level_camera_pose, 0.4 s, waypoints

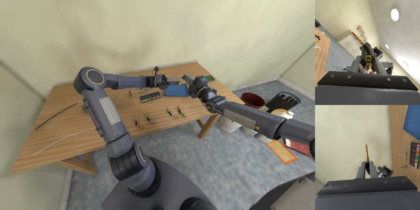R 165 351 513, -45 -3 89, -19 98 -6, 12. L 123 366 496, 96 -18 -22, -27 -80 -53, 42. Camera 656, 0 76 66, 100 0 0
R541588378455497589481598494012 L531592374596482478473420447042

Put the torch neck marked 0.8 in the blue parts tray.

R541588378455497589481598494000 L531592374596482478473420446000
